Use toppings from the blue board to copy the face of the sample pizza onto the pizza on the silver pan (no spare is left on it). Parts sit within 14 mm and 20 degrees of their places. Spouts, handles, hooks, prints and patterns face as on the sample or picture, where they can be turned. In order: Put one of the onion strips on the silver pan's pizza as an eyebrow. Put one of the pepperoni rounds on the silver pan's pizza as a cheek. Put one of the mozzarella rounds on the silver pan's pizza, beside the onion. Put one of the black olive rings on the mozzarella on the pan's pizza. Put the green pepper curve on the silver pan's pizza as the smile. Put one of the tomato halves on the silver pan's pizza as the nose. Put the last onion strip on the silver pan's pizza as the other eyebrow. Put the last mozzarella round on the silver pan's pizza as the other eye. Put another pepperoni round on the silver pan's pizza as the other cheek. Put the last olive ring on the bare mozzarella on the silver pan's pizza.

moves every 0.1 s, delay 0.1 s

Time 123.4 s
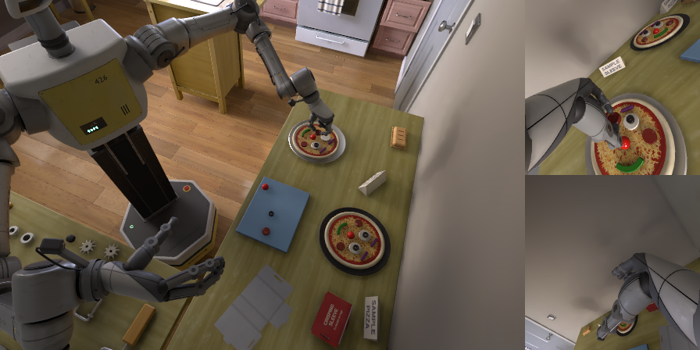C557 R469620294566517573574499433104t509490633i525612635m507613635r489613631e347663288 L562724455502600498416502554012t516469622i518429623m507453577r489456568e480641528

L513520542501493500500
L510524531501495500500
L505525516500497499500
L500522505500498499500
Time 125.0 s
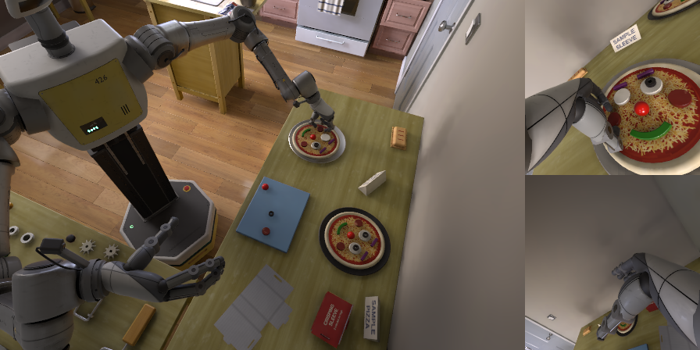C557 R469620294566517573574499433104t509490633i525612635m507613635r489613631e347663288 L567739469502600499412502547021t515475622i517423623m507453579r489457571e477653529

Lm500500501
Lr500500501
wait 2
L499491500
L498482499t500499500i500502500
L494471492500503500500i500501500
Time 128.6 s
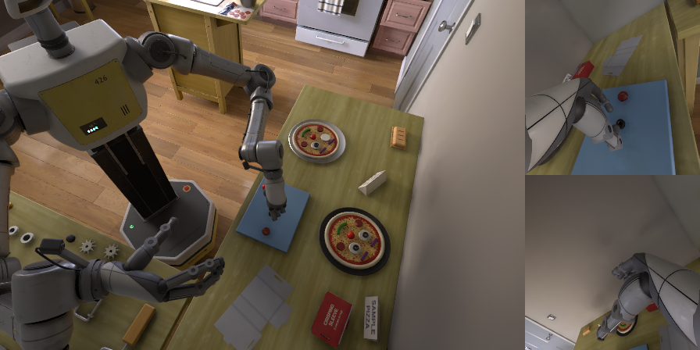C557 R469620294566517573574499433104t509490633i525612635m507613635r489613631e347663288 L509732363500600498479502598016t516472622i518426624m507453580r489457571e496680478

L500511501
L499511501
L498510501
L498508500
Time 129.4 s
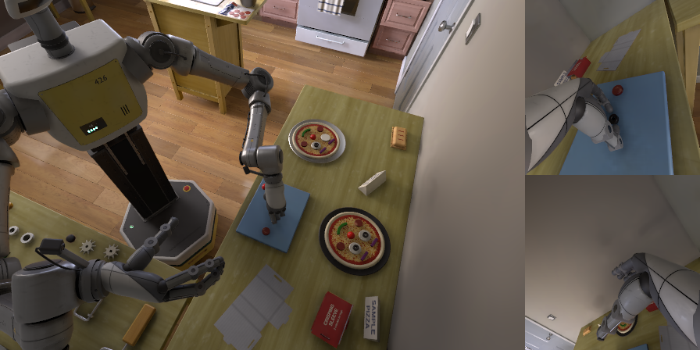C557 R469620294566517573574498433104t509490633i525612635m507613635r489613631e347663288 L509739364500600498479502598016t516472622i518427624m507453580r489457571e495684477

Lt500498500i500502500
Lt501495500i501505500
hold
Lt501495500i501505500
Lt501495500i500505500
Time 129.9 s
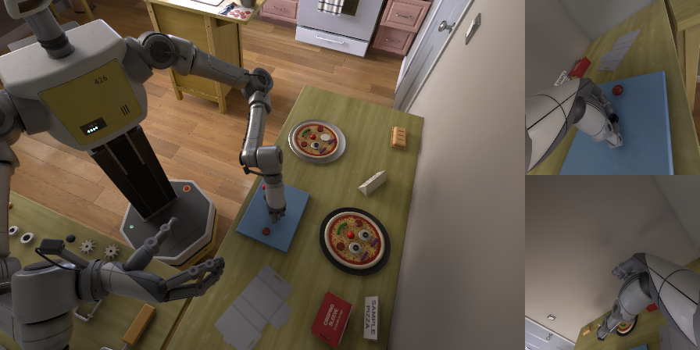C557 R469620294566517573574499433104t509490633i525612635m507613635r489613631e347663288 L509739364500600498479502598009t517467622i519431623m507453580r489457571e494684477

hold
Lt500500499i499500500
L499498501t500501499i500500499m500500499r500500499
L500495501
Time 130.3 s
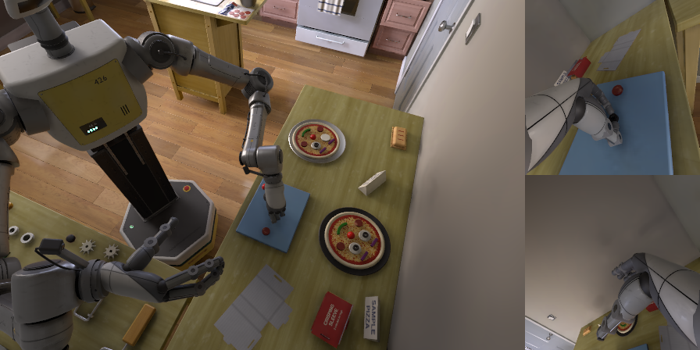C557 R469620294566517573574499433104t509490633i525612635m507613635r489613631e347663288 L509739364500600498479502598007t517466622i518432624m507453580r489457571e495684477

L500492500t500499500m500500499
L499490500i500501500r500500499
L498489500
L498489500
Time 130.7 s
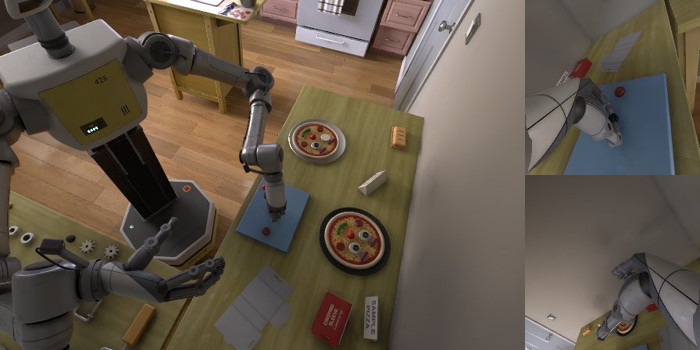C557 R469620294566517573574499433104t509490633i525612635m507613635r489613631e347663288 L509736364500600498479502598007t517466622i518432623m507453579r489457570e496682478

L499489500
L499490501
hold
L499497501m500500499
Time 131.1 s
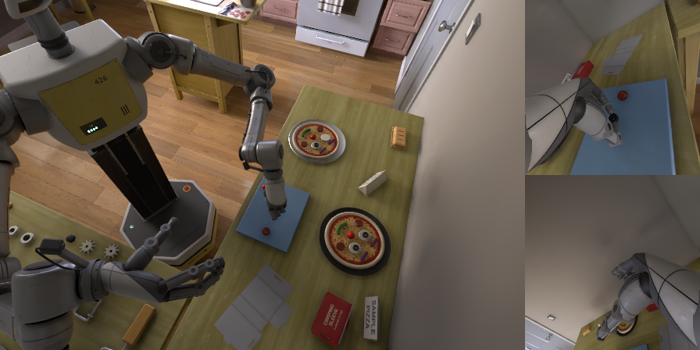C557 R469620294566517573574499433104t509490633i525612635m507613635r489613631e347663288 L509732364500600498479502598007t517466622i518432623m507453579r489457570e496680478

hold
hold
L501492502500498500500
L503485507500497500500e505490504
L510480518500495500500
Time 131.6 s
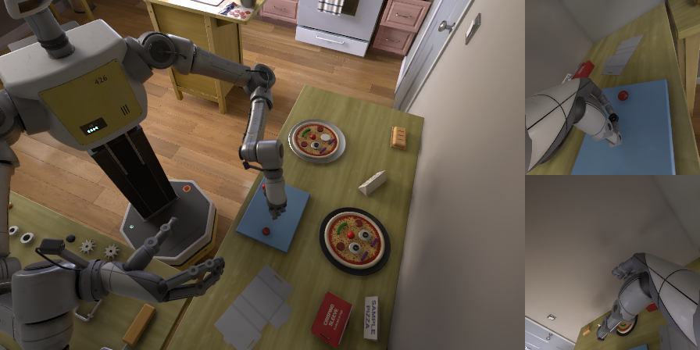C557 R469620294566517573574499433104t509490633i525612635m507613635r489613631e347663288 L510730364500600498478502597007t517466622i518432623m507453578r489457570e497678479

L518480530500493500500
L524484539500492500500
L527489544500491500500
L529492546500491500500
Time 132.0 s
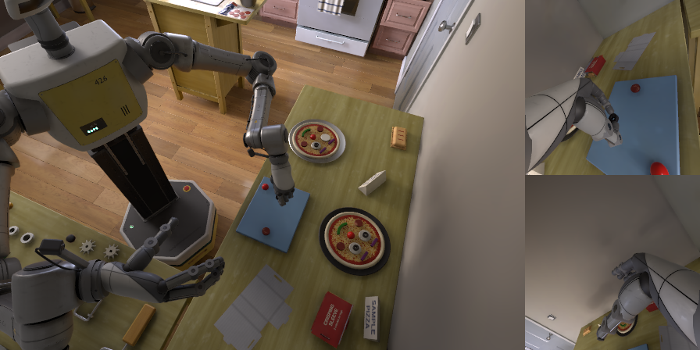C557 R469620294566517573574498433104t509490633i525612635m507613635r489613631e347663287 L518723378501600498468502595007t517466622i518432623m507453578r489457570e497669493

L529495545500491500500
L529497545501491500500
L529498546501490500500
L529499547500490500500
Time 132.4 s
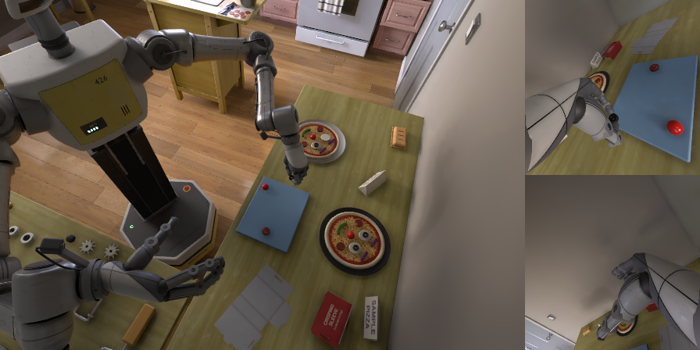C557 R469620294566517573574499433104t509490633i525612635m507613635r489613631e347663288 L532721397501600498455502589007t517466622i518432623m507453578r489457570e494658507

L528499546500491499500
L528499546501491499500
L528499545501491500500
L529500545500491500500
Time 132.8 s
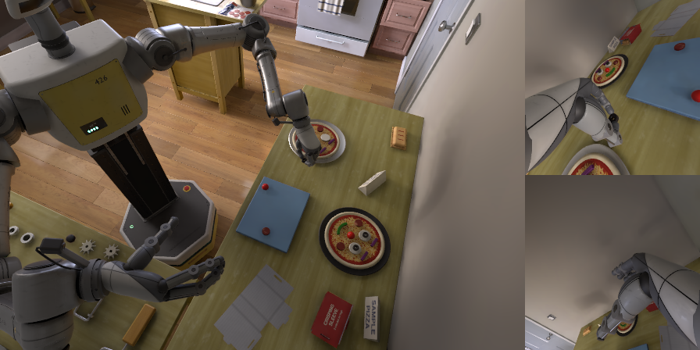C557 R469620294566517573574498433104t509490633i525612635m507613635r489613631e347663288 L545721417501600498443502582007t517466622i518432623m507453578r489457570e490648516

L529500546500491499500
L528502546501490499500
L528504546501490500500
L527507545500491500500
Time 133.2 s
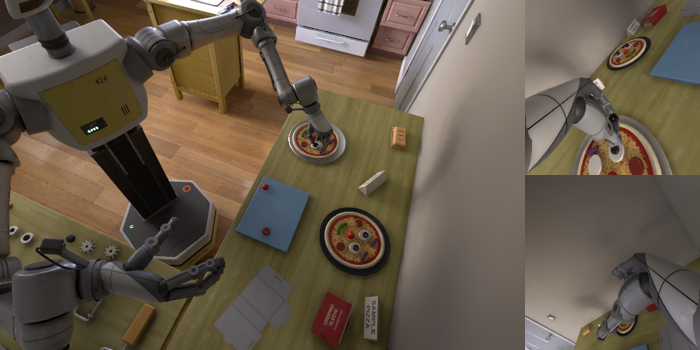C557 R469620294566517573574499433104t509490633i525612635m507613635r489613631e347663288 L558722436501600498432502573007t517466622i518432623m507453578r489457570e487641521

L526510543500491499500
L522516536501492499500
L517521528501493500500
L509522515501495500500
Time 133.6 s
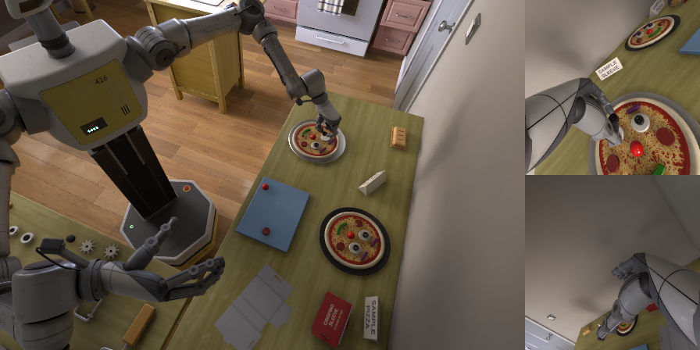C557 R469620294566517573574499433104t509490633i525612635m507613635r489613631e347663288 L569728453501600498424502565007t517466622i518432623m507453578r489457570e486643521

L502519506500497499500
L499514501
L498509500
hold
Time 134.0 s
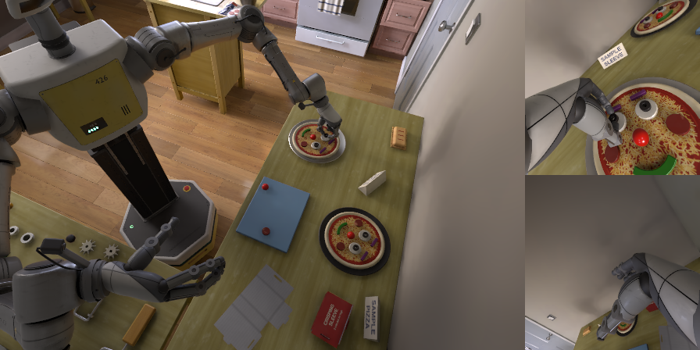C557 R469620294566517573574499433104t509490633i525612635m507613635r489613631e347663288 L571736456502600498421502562007t517466622i518432623m507453578r489457570e486649521

Lt500501500i500499500
L499499500
Lt500502500i500499500
Li500498500
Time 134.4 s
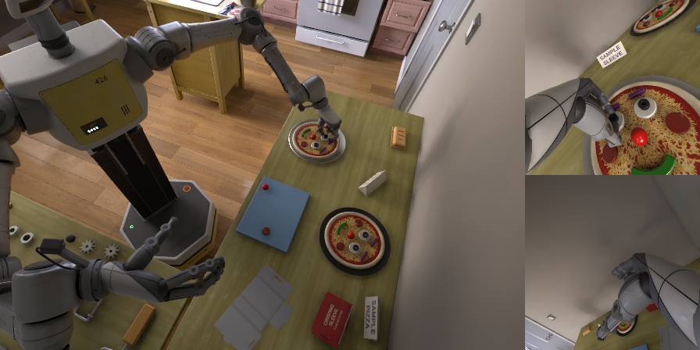C557 R469620294566517573574499433104t509490633i525612635m507613635r489613631e347663288 L571737456502600498421502562008t517467622i518431624m507453578r489457570e486650521

Lt499504500i499496500m500500501r500500501
L498498500m500500502
hold
Lt500502500i500499500r500500501
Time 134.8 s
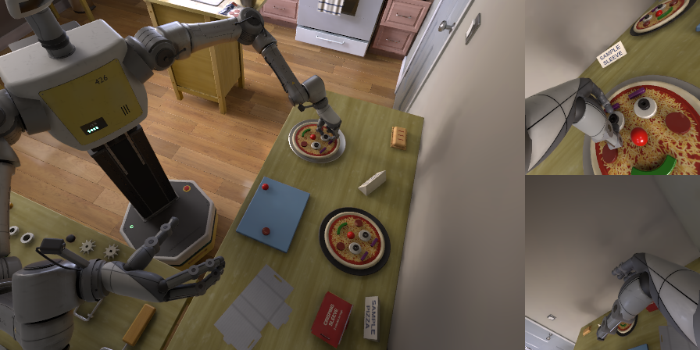C557 R469620294566517573574499433104t509490633i525612635m507613635r489613631e347663288 L571737456502600498421502562014t516471622i518427624m507453579r489457571e486650521

hold
Lm500500501
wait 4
L498498500
hold
hold
hold
L498491500
L498481500
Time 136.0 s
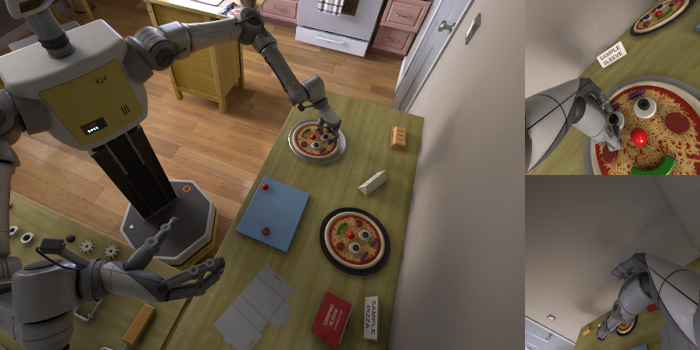C557 R469620294566517573574499433104t509490633i525612635m507613635r489613631e347663288 L571737456502600498421502562016t516472622i518427624m507453580r489457571e486649521

L497468502
L495459506
L489455515
L484459523500499500500e495429500
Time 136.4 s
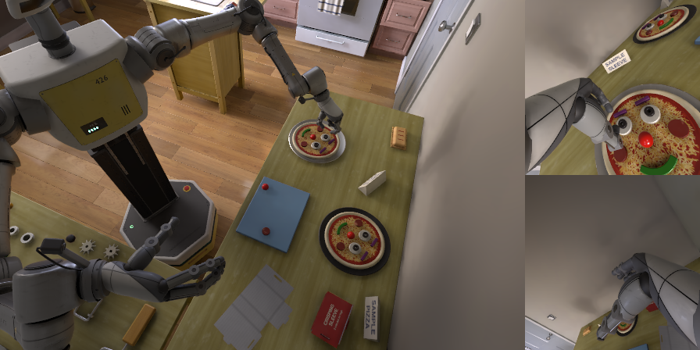C557 R469620294566517573574499433104t509490633i525612635m507613635r489613631e347663288 L570723458502600498421503562016t516472622i518427624m507453580r489457571e485631524

L484473521
L486488517
L487497515
L487498514500501501500
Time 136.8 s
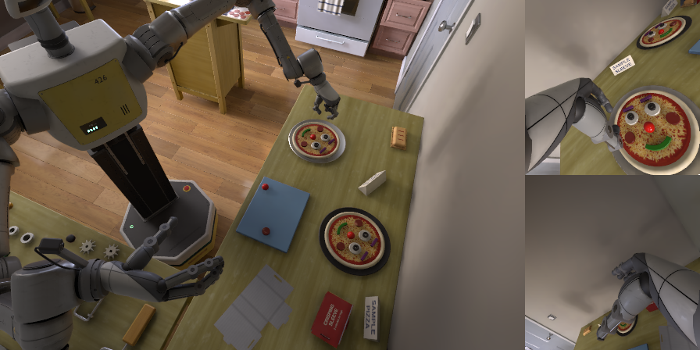C557 R469620294566517573574499433104t509490633i525612635m507613635r489613631e347663288 L565714466502600498421503561016t516472622i518427624m507453580r489457571e483613523

L487497514
L486496516
L483496522
L481497525
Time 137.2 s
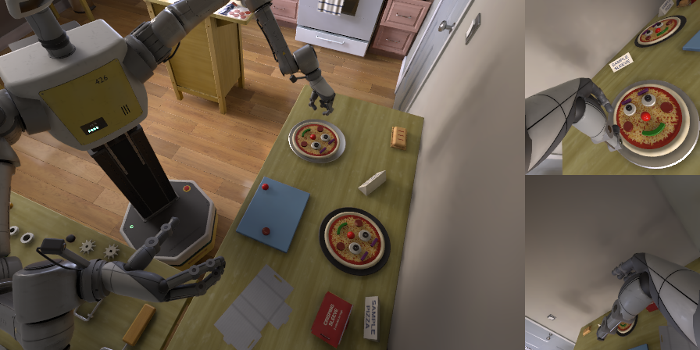C557 R469620294566517573574499433104t509490633i525612635m507613635r489613631e347663288 L560713472502600499421502562016t516472622i518427624m507453580r489457571e477612528

L484498522
L489499516
L494499507
hold
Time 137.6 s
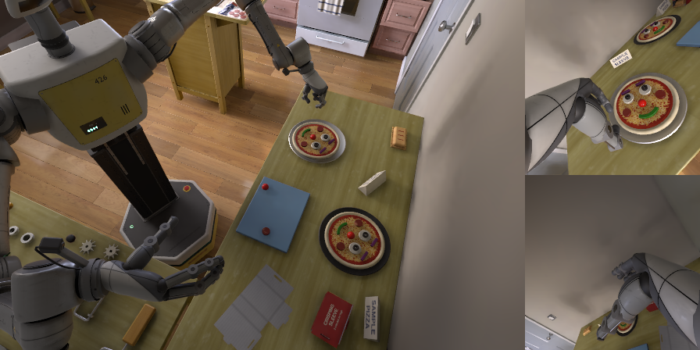C557 R469620295566517573574498433104t509490633i525612635m507613635r489613631e347663288 L554713481502600498421503562016t516472622i518427624m507453580r489457571e470616536

hold
hold
hold
hold
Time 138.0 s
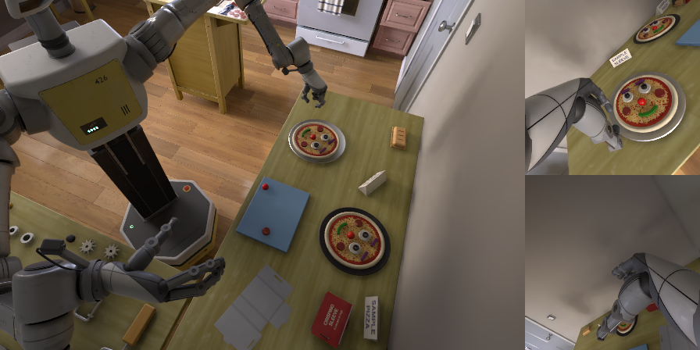C557 R469620294566517573574499433104t509490633i525612635m507613635r489613631e347663288 L554713481502600498421502562016t516472622i518427624m507453580r489457571e470616536

hold
hold
hold
hold
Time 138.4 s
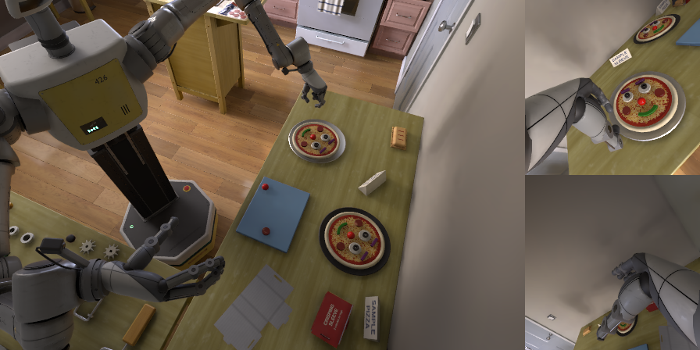C557 R469620294566517573574499433104t509490633i525612635m507613635r489613631e347663288 L554713481501600498421502562016t516472622i518427624m507453580r489457571e470616536

hold
hold
hold
hold
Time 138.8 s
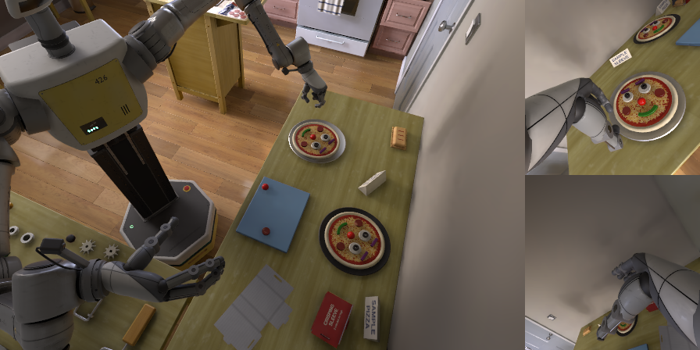C557 R469620294566517573574499433104t509490633i525612635m507613635r489613631e347663288 L554713481502600498421502562016t516472622i518427624m507453580r489457571e470616536

done
